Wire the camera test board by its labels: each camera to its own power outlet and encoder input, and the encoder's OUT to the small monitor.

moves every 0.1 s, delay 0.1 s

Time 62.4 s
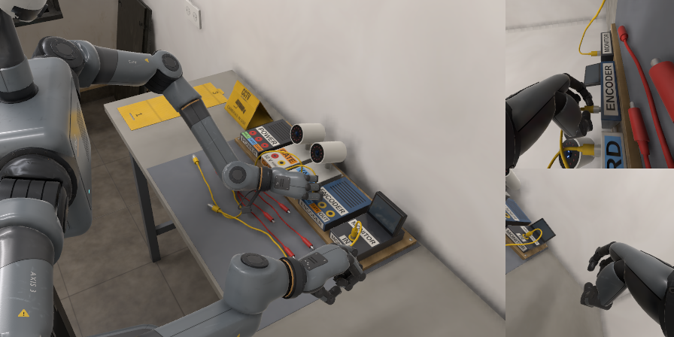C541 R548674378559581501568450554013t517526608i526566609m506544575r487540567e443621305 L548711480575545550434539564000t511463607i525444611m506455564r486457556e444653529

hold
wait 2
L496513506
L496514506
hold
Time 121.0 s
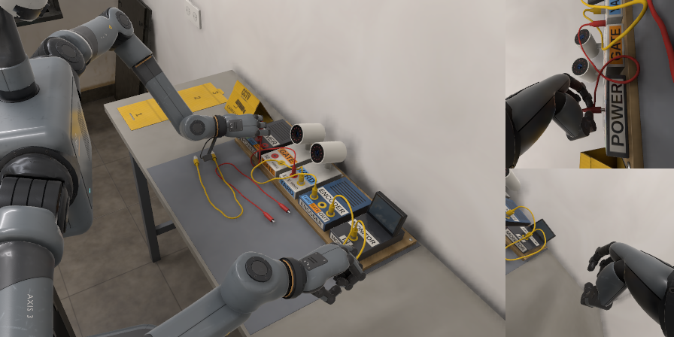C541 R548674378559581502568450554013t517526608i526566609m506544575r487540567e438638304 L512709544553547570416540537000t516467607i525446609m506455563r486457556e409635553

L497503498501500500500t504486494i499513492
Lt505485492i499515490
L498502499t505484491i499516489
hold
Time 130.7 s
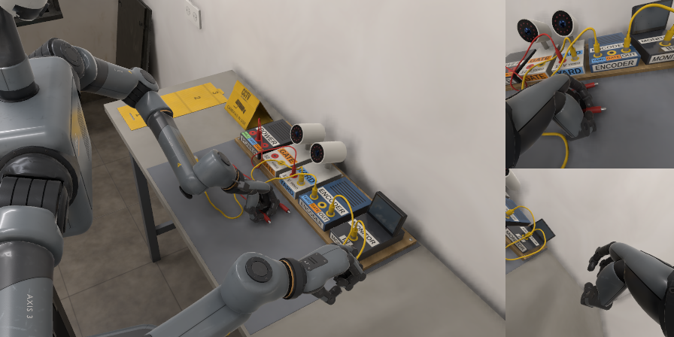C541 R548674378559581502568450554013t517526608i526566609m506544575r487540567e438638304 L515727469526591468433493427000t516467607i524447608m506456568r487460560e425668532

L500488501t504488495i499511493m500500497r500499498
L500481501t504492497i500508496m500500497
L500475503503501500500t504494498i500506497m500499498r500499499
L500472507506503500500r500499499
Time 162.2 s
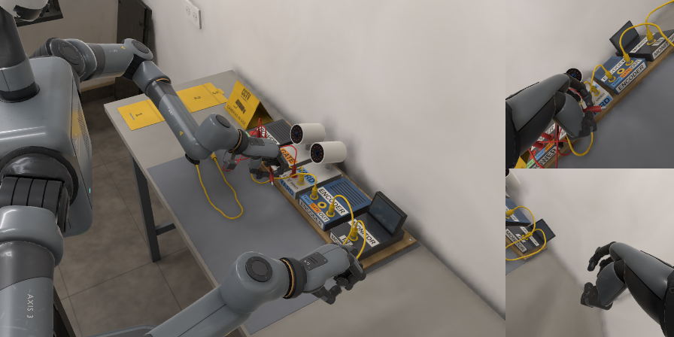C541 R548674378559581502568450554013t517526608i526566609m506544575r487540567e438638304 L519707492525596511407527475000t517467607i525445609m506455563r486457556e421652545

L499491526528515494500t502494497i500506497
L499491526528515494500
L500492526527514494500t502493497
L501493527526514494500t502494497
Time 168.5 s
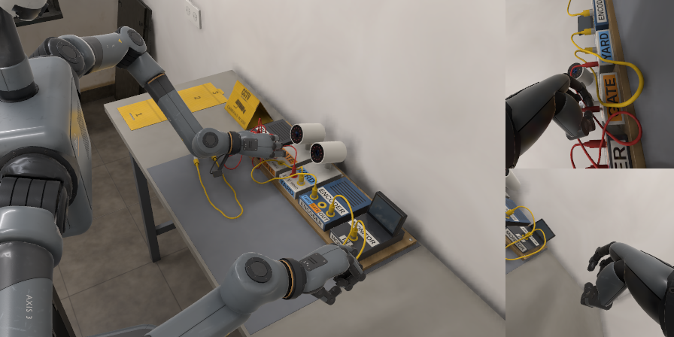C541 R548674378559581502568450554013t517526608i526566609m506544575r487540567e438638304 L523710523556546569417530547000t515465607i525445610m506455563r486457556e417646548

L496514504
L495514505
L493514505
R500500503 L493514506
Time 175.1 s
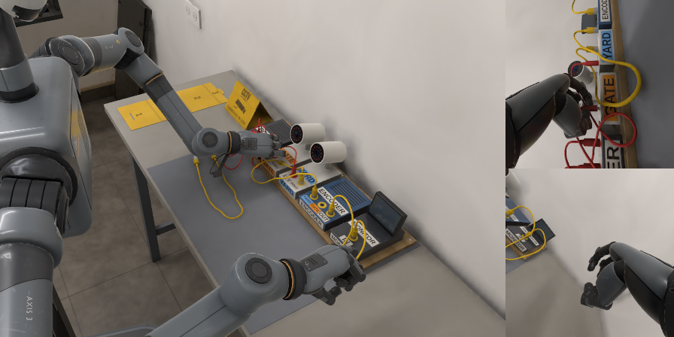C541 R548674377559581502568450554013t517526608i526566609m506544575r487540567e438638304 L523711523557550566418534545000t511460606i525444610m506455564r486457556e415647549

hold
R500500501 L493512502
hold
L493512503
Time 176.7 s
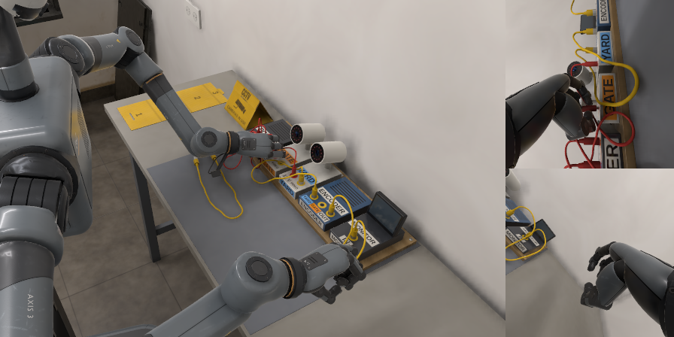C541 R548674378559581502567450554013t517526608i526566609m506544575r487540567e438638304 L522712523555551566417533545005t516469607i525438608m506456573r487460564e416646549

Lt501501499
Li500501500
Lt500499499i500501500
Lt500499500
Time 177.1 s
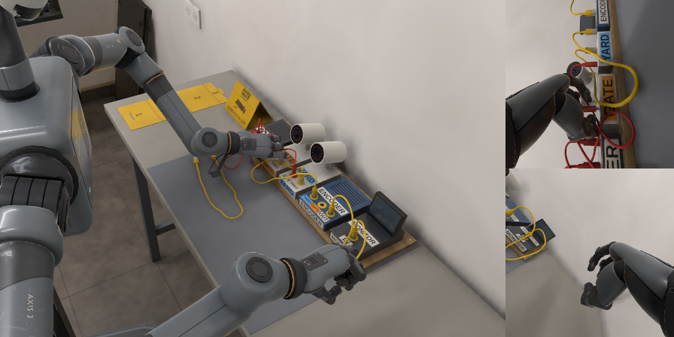C541 R548674378559581502568450554013t517526608i526566609m506544575r487540567e437638304 L522712523555551566417532545013t517474608i526433609m506456574r487460567e416646549

R500500501 L499500501
hold
hold
L500498500
L500495500
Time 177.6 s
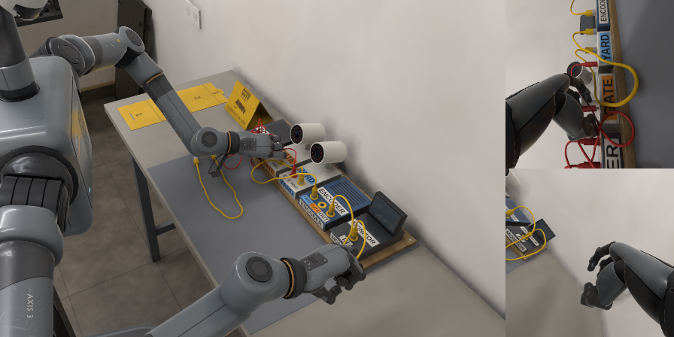C541 R548674378559581502568450554013t517526608i526566609m506544575r487540567e438638304 L522712523555551566417532545012t517474608i526434609m506456574r487460567e416646549

L500492500
L499491500
L500491501
L500492502
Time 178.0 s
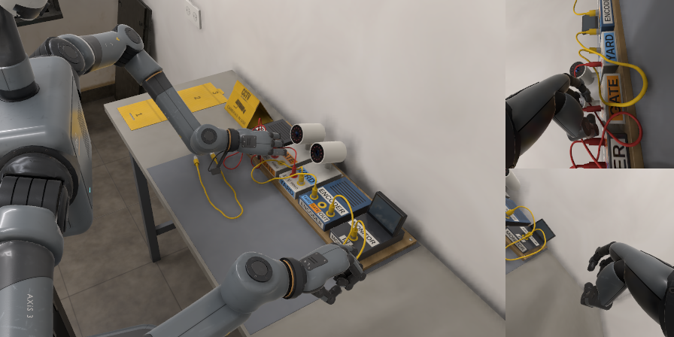C541 R548674378559581502568450554013t517526608i526566609m506544575r487540567e437638304 L522709523555551566417532545012t517474608i526434609m506456574r487460567e415645549

L501494503
L501496502
L501498501
L500499501
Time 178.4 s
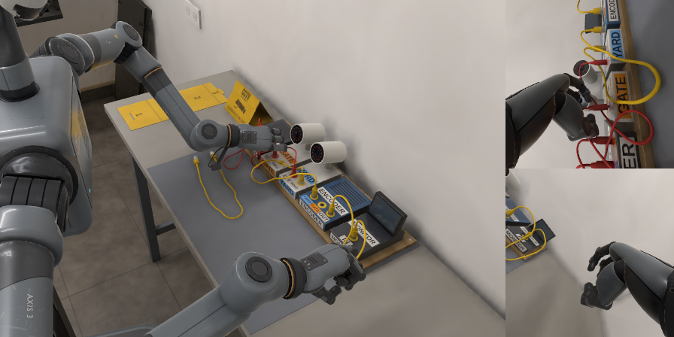C541 R548674378559581502568450554013t517526608i526566609m506544575r487540567e437638304 L522706524555551566417532545012t517474608i526434609m506456574r487460567e414643550

hold
hold
hold
L500500501
L501501502t500498500i500503500
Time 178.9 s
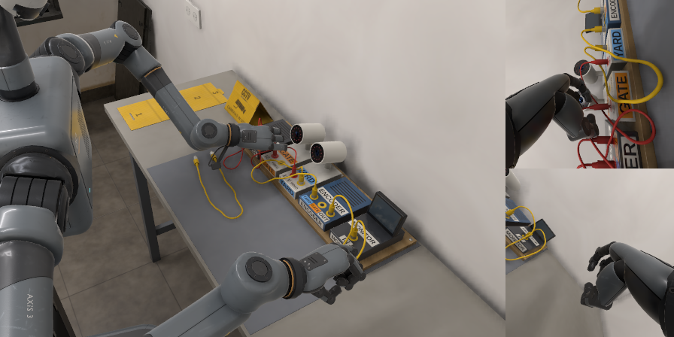C541 R548674378559581502568450554013t517526608i526566609m506544575r487540567e437638304 L522706524555551566417532545012t517474608i526434609m506456574r487460567e414643550

Lt500496500i500505500
hold
Lt500497500i500505500
Lt500498500i500505500
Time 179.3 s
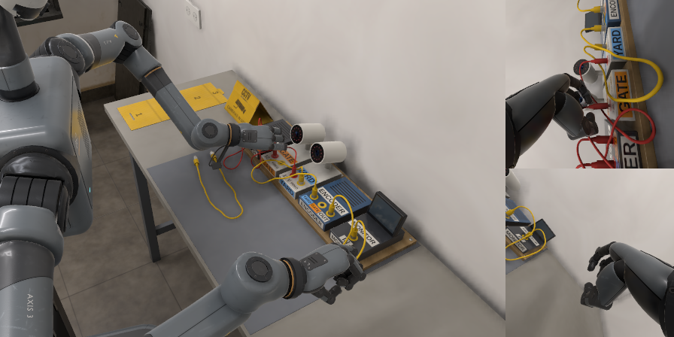C541 R548674378559581502568450554013t517526608i526566609m506544575r487540567e437638304 L522706524555551566417532545007t517471608i525438609m506456574r487460567e414643550

Lt500498500i500505500
Lt500498500i500505500
Lt500497500i500505500
Lt500496500i500500499
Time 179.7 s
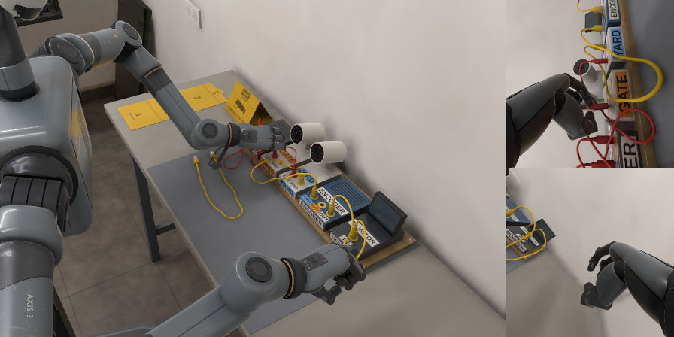C541 R548674378559581502568450554013t517526608i526566609m506544575r487540567e437638304 L522706524555551566417532545001t517468608i525444609m506456574r487460567e414643550

Lt500496500i500499500
Lt500496500
Lt500496499
Lt500495500
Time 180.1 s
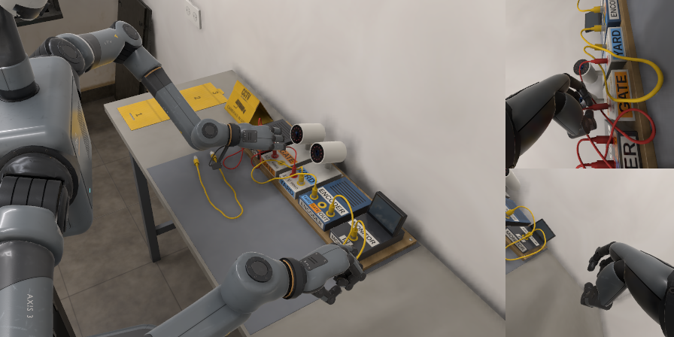C541 R548674378559581502568450554013t517526608i526566609m506544575r487540567e437638304 L522706524555551566417532545000t517464608i525443609m506456574r487460567e414643550

Lt501496497i500505497m500500499r500500499
Lt501493496i499509495m500500497r500500497
Lt501493495i499510495
Lt501492496m500500497r500500497
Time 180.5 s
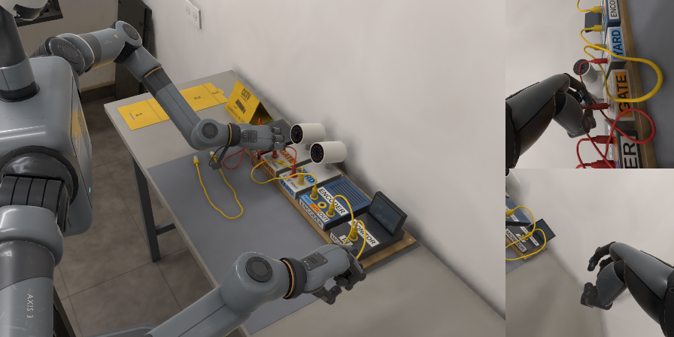C541 R548674378559581502568450554013t517526608i526566609m506544575r487540567e437638304 L522706524555551566417532545000t517461607i525445608m506456573r487460565e414643550

L500500499m500500497r500500497
L500501499t501491495i499510494m500500497r500500497
L500501499t502489494i499511493m500500497r500500497
L500502499t502488494i499512493m500500497r500500497
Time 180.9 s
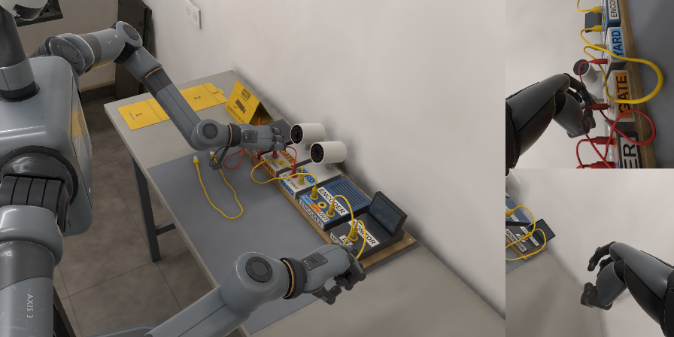C541 R548674378559581502568450554013t517526608i526566609m506544575r487540567e437638304 L523706524555551566417533545000t517461607i525445608m506456569r487459562e415643550

Lt503487493i499514491m500500497
Lm500500497r500499497
Lm500500497
Lm500499498r500499498
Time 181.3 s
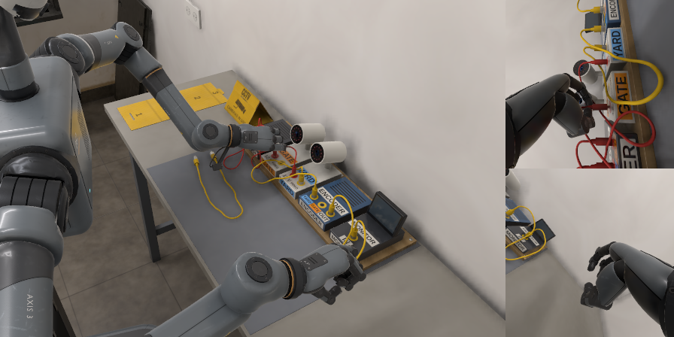C541 R548674378559581502568450554013t517526608i526566609m506544575r487540567e437638304 L523706524556551566417533545000t517460606i525445608m506456565r487459558e415643550

hold
hold
L498503500r500499499
L498505501
L498507502
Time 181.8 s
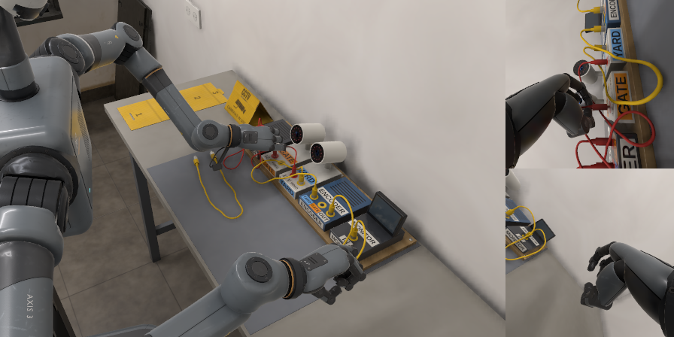C541 R548674378559581502568450554013t517526608i526566609m506544575r487540567e437638304 L523706524556551566417533545000t517460606i525445608m506455564r487458557e415644550

L497509502
L497511503
L497513503
L497514503
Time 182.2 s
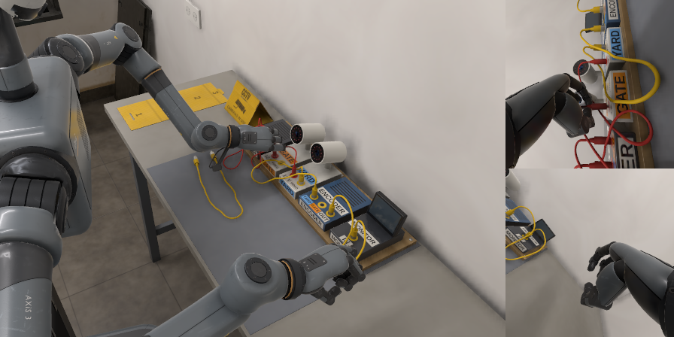C541 R548674377559581502568450554013t517526608i526566609m506544575r487540567e437638304 L523707524556550566417534545000t516459605i525445608m506455564r486457556e414644550

L496515504
hold
hold
hold
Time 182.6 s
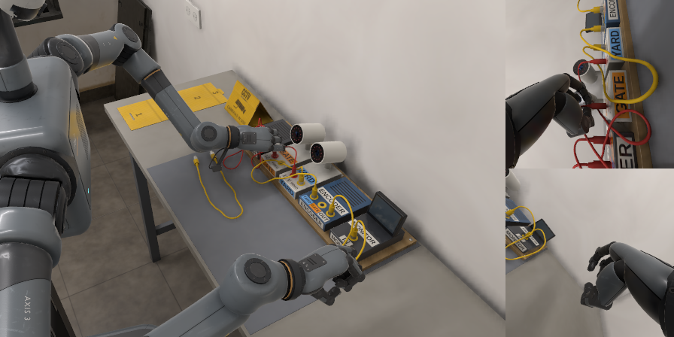C541 R548674377559581502568449554013t517526608i526566609m506544575r487540567e437638304 L522707524557550566418534545000t517459605i525445608m506455564r486457556e414644550

L498515504
L499515504
L499515504
L499513504
R501500502
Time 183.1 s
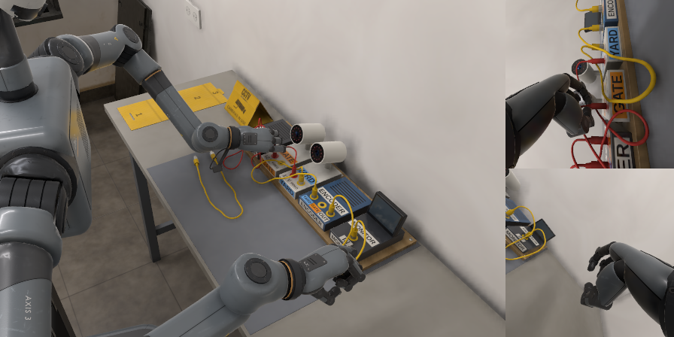C541 R548674377559581502568450554013t517526608i526566609m506544575r487540567e437638304 L523708524556550566417534545000t517458605i525445608m506455564r486457556e415645549

L497513504
hold
hold
hold
L497508503e502498500
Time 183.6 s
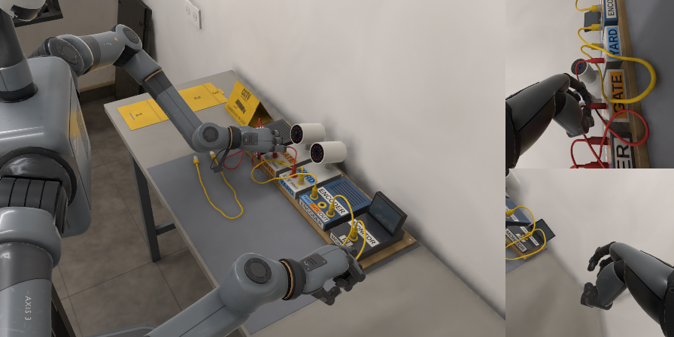C541 R548674377559581502568450554013t517526608i526566609m506544575r487540567e438638304 L523708525556550566417534545000t516458604i525445608m506455564r486457556e415645549

L498504502
L499502501
L499501501t503490495i499514492
L499501501t502496498i499508495m500501502r500501502
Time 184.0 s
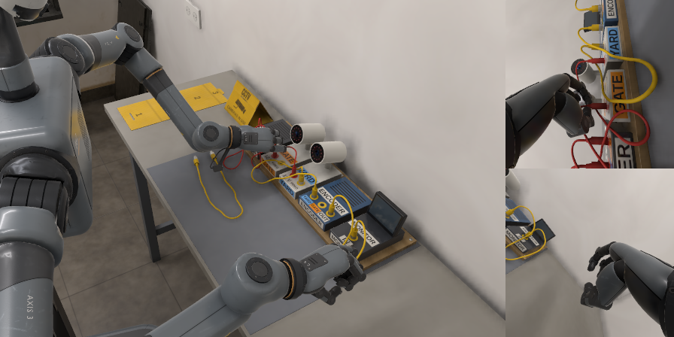C541 R548675378559581502568450554013t517526608i526566609m506544575r487540567e438638304 L523708525556551566417533545000t517458605i525445608m506455564r486457556e415644550

Lt501507502i500498499m500500506r500501505
Lt501514503i501490501m500502508r500502509
Lt500515503i501489501m500500509r500501508
Li501490501m500500507
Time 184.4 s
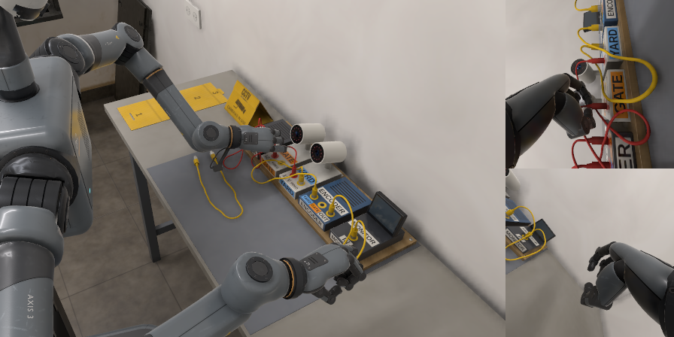C541 R548674378559581502568450554013t517526608i526566609m506544575r487540567e438638304 L523708525555551566417533545000t517464606i525442608m506456569r487459561e415644550

Lt500504500i501496500m500499505
Li500499500m500500503
Li500501500
hold
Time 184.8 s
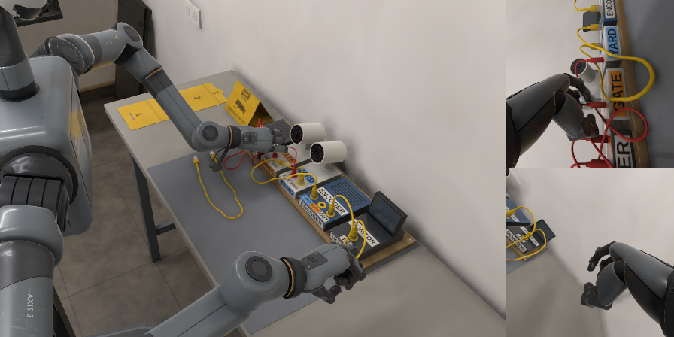C541 R548674378559581502568450554013t517526608i526566609m506544575r487540567e438638304 L523708525555551566417532545013t517474608i526433609m506456576r487459566e415644550

hold
L500497500
L499494499m500499500
L496492496
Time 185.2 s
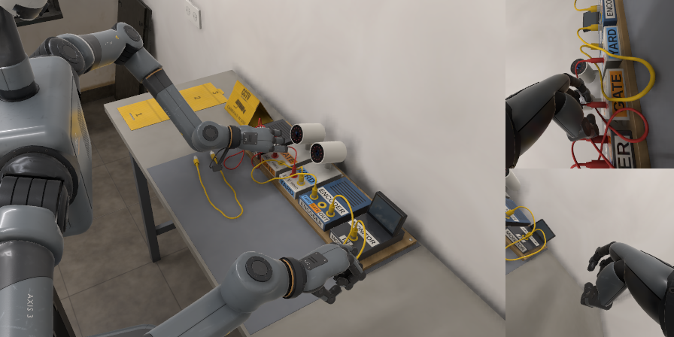C541 R548674378559581502568450554013t517526608i526566609m506544575r487540567e438638304 L523708525555551566417532545012t517474607i526434609m506457576r487459566e415644550

L493490492m500500499
L488489487
L483489483
L479489481498500500500m500500499
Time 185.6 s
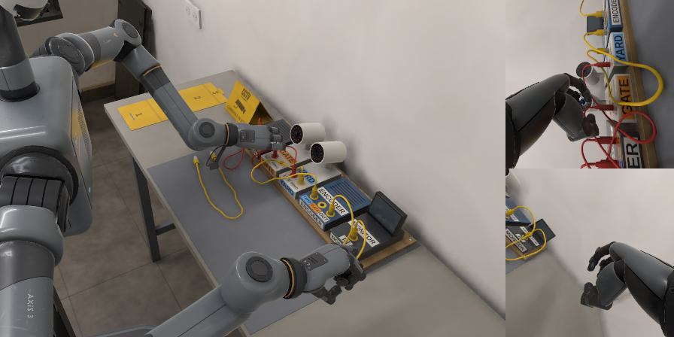C541 R548674378559581502568450554013t517526608i526566609m506544575r487540567e438638304 L520704521555551566417533545012t517474607i526434609m506456576r487459566e413642551

L477487484494499500500
L478481494489498501500e483481508
L479476504484498501500e476470510
L484468517478497501500e468460509
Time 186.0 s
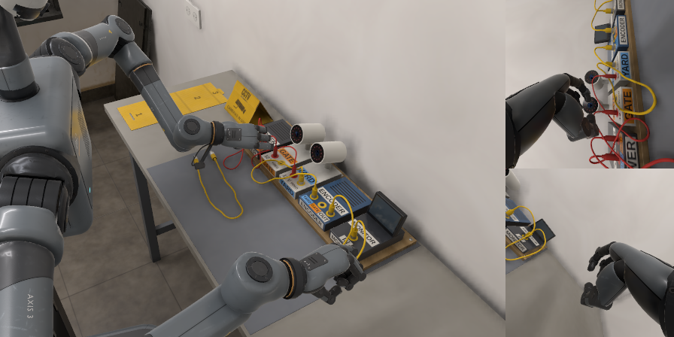C541 R548674378559581502568450554013t517526608i526566609m506544575r487540567e438638304 L512699515555555563416535542012t517474607i526434609m506456575r487459566e408638553

L488463526474496501500e462451505
L492464526474496501500
L494470523478497501500
L496478517484498501500
